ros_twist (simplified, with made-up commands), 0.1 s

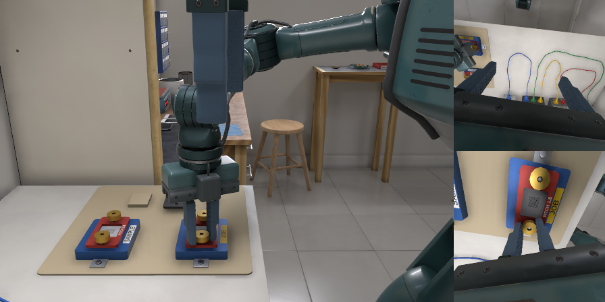R 419 -8 37, 1 0 -100, -86 -51 -1, 23. L 349 228 314, 0 0 -100, 0 100 0, 110. Base. Camera 302 564 376, 12 -94 -32, -99 -13 0

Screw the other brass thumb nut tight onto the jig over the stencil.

right_twist: {linear: {x: 0.004, y: 0.007, z: -0.001}, angular: {x: 0.01, y: 0.01, z: -1.69}}
right_gripper: {position: 0.000}
left_twist: {linear: {x: 0.000, y: 0.000, z: 0.000}, angular: {x: 0.00, y: 0.00, z: 0.00}}
left_gripper: {position: 0.110}
cmd_vel: {linear: {x: 0.000, y: 0.000}, angular: {z: 0.00}}
